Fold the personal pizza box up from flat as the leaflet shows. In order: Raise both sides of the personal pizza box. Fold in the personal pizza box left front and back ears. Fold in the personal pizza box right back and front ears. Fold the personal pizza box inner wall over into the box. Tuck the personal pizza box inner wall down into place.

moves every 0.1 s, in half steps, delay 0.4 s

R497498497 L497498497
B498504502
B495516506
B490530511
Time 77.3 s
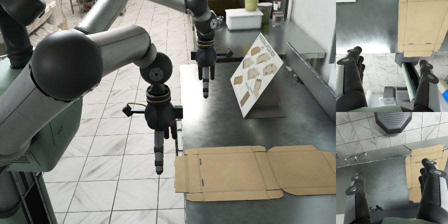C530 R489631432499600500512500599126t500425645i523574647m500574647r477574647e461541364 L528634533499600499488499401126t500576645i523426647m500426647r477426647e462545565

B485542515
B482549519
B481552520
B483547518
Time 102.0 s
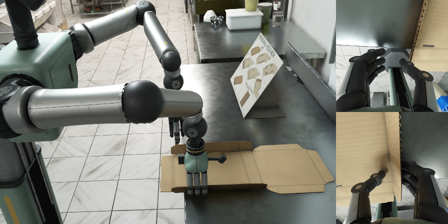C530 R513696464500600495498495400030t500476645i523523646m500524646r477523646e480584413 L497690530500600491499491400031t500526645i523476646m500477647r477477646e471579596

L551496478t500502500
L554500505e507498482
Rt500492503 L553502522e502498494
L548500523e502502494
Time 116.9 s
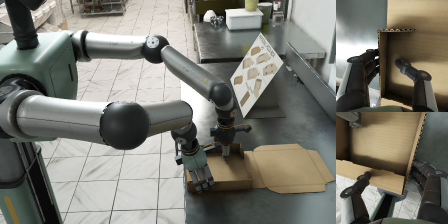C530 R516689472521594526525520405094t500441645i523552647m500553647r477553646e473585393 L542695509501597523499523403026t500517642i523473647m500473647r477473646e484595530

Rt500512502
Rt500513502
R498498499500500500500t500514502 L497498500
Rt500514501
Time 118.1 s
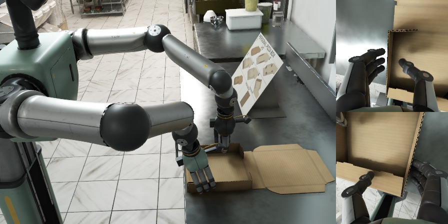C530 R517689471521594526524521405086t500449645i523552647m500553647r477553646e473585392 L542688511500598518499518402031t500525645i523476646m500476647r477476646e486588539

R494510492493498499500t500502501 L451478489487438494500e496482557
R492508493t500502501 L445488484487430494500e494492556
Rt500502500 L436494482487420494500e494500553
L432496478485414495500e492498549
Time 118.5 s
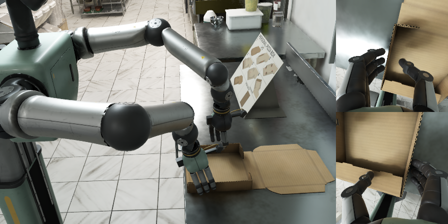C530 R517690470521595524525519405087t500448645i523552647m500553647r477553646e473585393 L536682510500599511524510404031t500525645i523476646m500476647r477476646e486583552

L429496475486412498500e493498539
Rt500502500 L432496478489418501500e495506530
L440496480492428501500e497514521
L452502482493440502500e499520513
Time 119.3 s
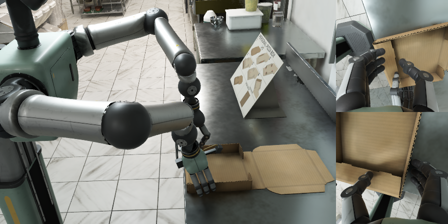C530 R517691469521595523525517405089t500446645i523552647m500553647r477553646e473585393 L510679502504600496598496482031t500525645i523476646m500476647r477476646e483583570

R492508503486498507500 L503538497502500513500
R489510509481496513500 L504530498500502518500
R485512508481496516500t500501501 L504522501502502528500e510510455
R483512504483496517500t500500501 L504514501502502534500e508494433
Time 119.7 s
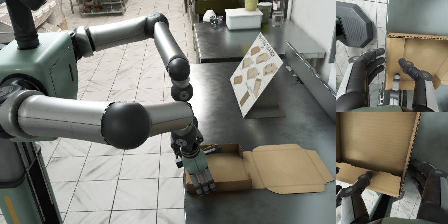C530 R517691469521595523525517405089t500446645i523552647m500553647r477553646e473585393 L507684500502600496600498500031t500525645i523476646m500476647r477476646e484587568

R484512500486498517500 L504510498501500535500e508502430
R484510500488498514500t500498500 L504506495499500531500e504512432
Lr500501500
L501498498500500503500
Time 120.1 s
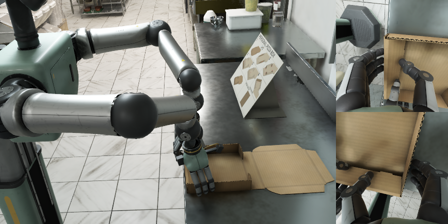C530 R515692470513598513525510404088t500447645i523552647m500553647r477553646e477584402 L507691499486599498599514499031t500525645i523476646m500476647r477476646e486591561

Rt500498500 L499496502500500500500r500502500
Li500502500m500502499
Lr500503500
hold
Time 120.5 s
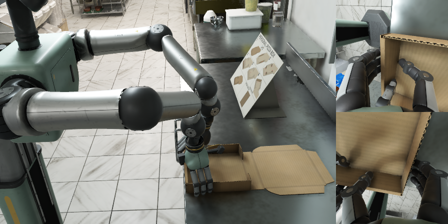C530 R514694470504600507525506403088t500447645i523552647m500553647r477553646e479584408 L508693499466594499594534499032t500525645i523475647m500475647r477475647e486591550

Rt500497500 Lt500498501i500501500m500501500r500502500
L498502499499500502500t500496500r500501499
L497504500500500503500t500495500
Rt500497499 L497506500502500504500t500495500
R494502500 L496508502500500503500t500495500
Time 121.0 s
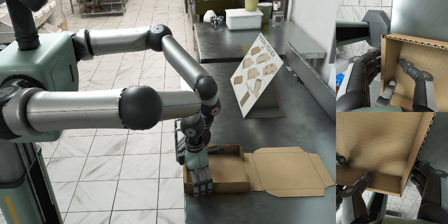C530 R513693470504600507525506403089t500446645i523552647m500553647r477553646e479584408 L508693499466594499594534499033t500525645i523476647m500475647r477474647e486591549

R497496500500498500500 L494508500t500496500r500501500
R503490500504498498500 L493506502499500502500t500495499i500505499m500505499r500504499
R504482498507500498500 L490506502t500486494i500511497m500511497r500511497
R501476496508500499500t500501500 Lt500477489i500516495m500516495r500516495
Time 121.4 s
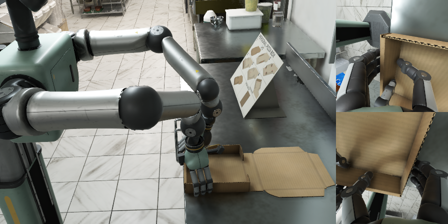C530 R514694470504600507525505403089t500446645i523552647m500553647r477553646e479584408 L508694499463593499593537499028t500520645i523475647m500474647r477473647e486592548

R497472495511502499500 L492506501t500477488i500515495m500515495r500515496
R492474493511504499500 Lt500479489i500514495m500515495r500514496
R487480494510506504500 Li500514496m500514496
R485486495509506508500
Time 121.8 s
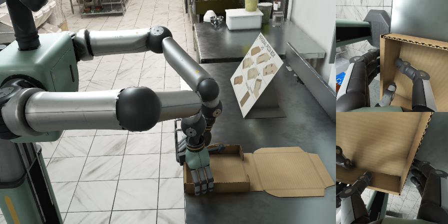C530 R514690469505599511526510404091t500444644i523552647m500553647r477553646e478583404 L507694499463593498593537499019t500515643i523479646m500478646r477477646e486593548

R484492494508506512500
R483496496505506512500
R484500497504508511500
R486502498502506510500
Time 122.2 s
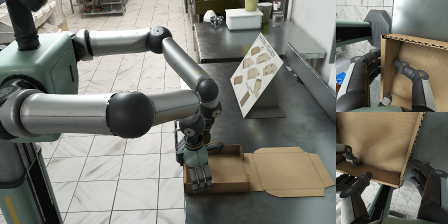C530 R512686468504598518522517404090t500445644i523552647m500553647r477553646e475582398 L507694499463593498593537499015t500512642i523481645m500480645r477479645e486593548

R487504499502506510500 Lt500483492i500512497m500512497r500512497
R487504499501506508500
R491504498499504507500
R493502499 Lt500482492i500512496m500512496
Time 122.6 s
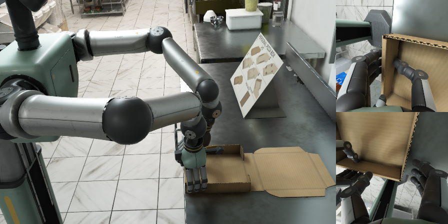C530 R509686467497598522516522404090t500445644i523552647m500553647r477553646e474583395 L507694499462593498593538499011t500510641i523482645m500481645r477480645e486593548

R496500502500500503500
Lt500482491m500512496r500511497
hold
Lt500482491i500512496m500512496r500512497
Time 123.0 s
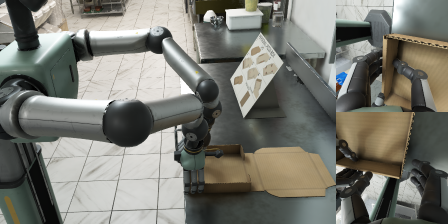C530 R507687467492597523511523403090t500445644i523552647m500553647r477553646e474584394 L507694499462593498593538499009t500510642i523484645m500483645r477482645e486593548

hold
hold
hold
hold
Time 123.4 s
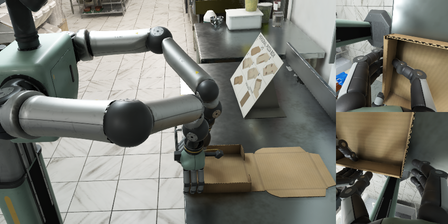C530 R507687467491597523511524403090t500445644i523552647m500553647r477553646e474585395 L507694499462593498593538499006t500508642i523485645m500484645r477483645e486593548

R499502502 Lt500487494i500509498m500509498r500509498
R499506502 Lt500491496i500506498m500506498r500506498
R500510500 Lt500494498i500505499m500506499r500505499
R500514500 Lt500496499i500504499m500504499r500504499
R497520500 Lt500497499r500503499
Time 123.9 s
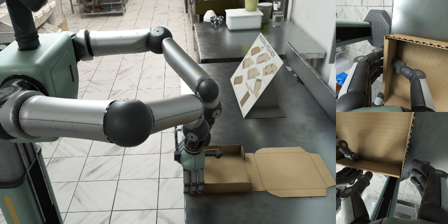C530 R507687467491597523511524403090t500445644i523552647m500553647r477553646e474585395 L507694499463593498593537499005t500507642i523486645m500485645r477484645e486593548

R497524500 Lt500498499i500503499m500503499
R497528500 Li500502499r500502499
R496530502t500503502 Lm500502500
R495528503 Li500502500
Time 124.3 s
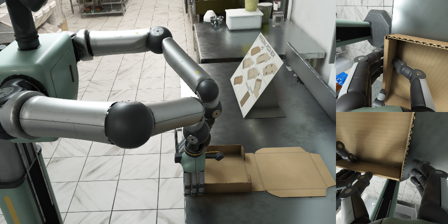C530 R507689467491597523511524404091t500444644i523552647m500553647r477553646e474586395 L507694499463593498593537499006t500509643i523486646m500485646r477484646e486593548

Rt500506503 Lt500497499
Rt500507503
Rt500509503
Lt500498500i500501500r500501500
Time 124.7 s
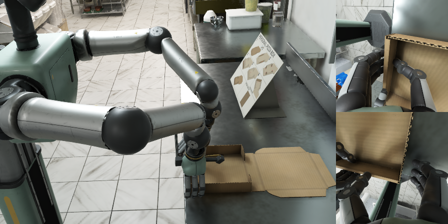C530 R508691467491596527511528405094t500441643i523552647m500553647r477553646e474588393 L507695498463593499593537499007t500510644i523486645m500485646r477484645e486593548

Rt500510502 L497498503t500499500m500501500
Rt500510502 L497494503t500500499i500499500m500499500r500499500
Rt500511502 L499486502t500500499
R493520502 L499474502t500500499i500498500m500498500r500498500e500476497
R493502502t500512503 L499460504500500497500t500501500i500498500m500498500e498456506
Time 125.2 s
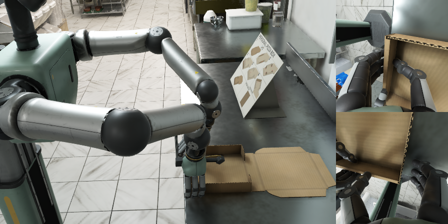C530 R508691467491596528511529405093t500442644i523552647m500553647r477553646e473588392 L507695498463593499593537499007t500510644i523486646m500485646r477484645e486593548

R493480502 L498452506499502492500t500502500i500496500m500496500r500496500
R491460498t500511502 L494446510498502487500t500509500i500493500m500493500r500493500
R490444494493500496500 L491440513496502483500t500514500i500490500m500490500r500489500
R481434479495502493500t500497499e481452479 L482434524494504479500t500516501i500488500m500488500r500487501
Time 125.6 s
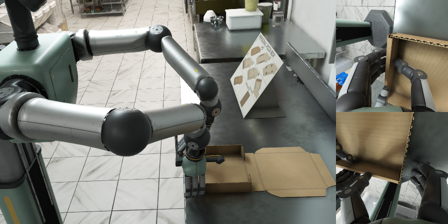C530 R508691467491595528511529405093t500442644i523552647m500553647r477553646e474588393 L506692498463593498593537499010t500512644i523485646m500484646r477483646e486590548

R472426465495502490500t500493498 L474430536491506474500t500515501i500488500m500488500r500487501
R464422453493504483500t500492498 L467428548488506471500t500514500i500488500m500488500r500487500
R461422447493504481500 L461432557488506471500t500512500i500490500m500490500r500490500
R466438454493502483500 L467448551490506475500i500494500m500494500r500494500
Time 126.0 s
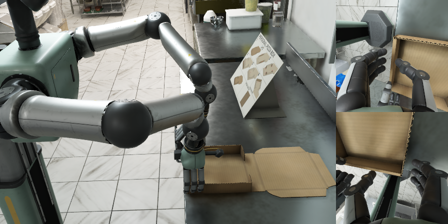C530 R507683466492597524511524404082t500453647i523552647m500553647r477553646e473583392 L506681501471596497596529497023t500519644i523478646m500477646r477476646e485580557

R474458466495502488500 L476464537492504482500m500498500r500498500
R487480481498502493500 L489482519r500501500
Lr500502500
Lr500503500
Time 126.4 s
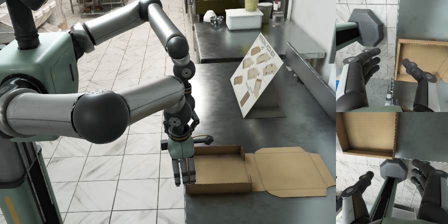C530 R500667456503598520511519402089t500446645i523552647m500553647r477553646e463572381 L500666510492599490599507491054t500535645i523465646m500464646r477461646e477570582

L497500500
hold
hold
R495496503 L496498502
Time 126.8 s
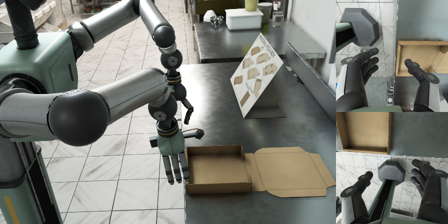C530 R497661452510598518511517402090t500445645i523552647m500553647r477553646e457569375 L497661515500599486599499490060t500539645i523462646m500461646r477460646e471568591

R496496502 L496498502
R496496502
hold
hold
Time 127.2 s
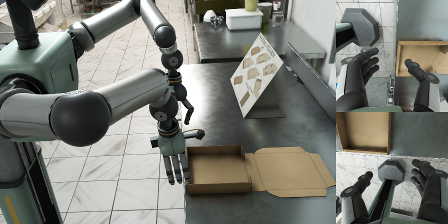C530 R497661452510598518511517402090t500445645i523552647m500553647r477553646e457569375 L497661515499599486599499490060t500539645i523462646m500461646r477462646e471568591

hold
hold
hold
hold
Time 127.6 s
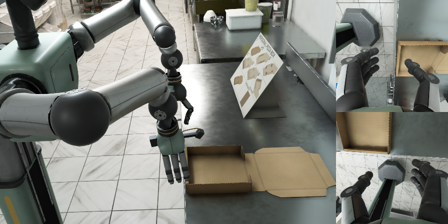C530 R497661452510598518511517402090t500445645i523552647m500553647r477553646e457569376 L497661515499599486599499490060t500539645i523462646m500461646r477462646e471568591

hold
hold
hold
hold
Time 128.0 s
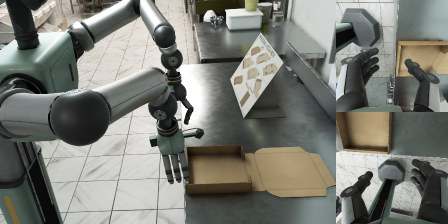C530 R497661452510598518511517402090t500445645i523552647m500553647r477553646e457569376 L497661515499599486599499490060t500539645i523462646m500461646r477462646e471568591

hold
hold
hold
hold
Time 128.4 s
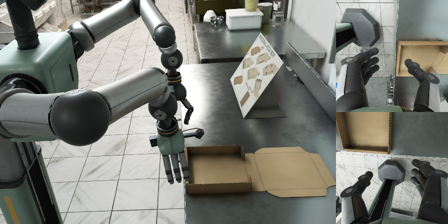C530 R497661452510598518511517402090t500445645i523552647m500553647r477553646e457569376 L497661515499599486599499490060t500539645i523462646m500461646r477462646e471568591

done
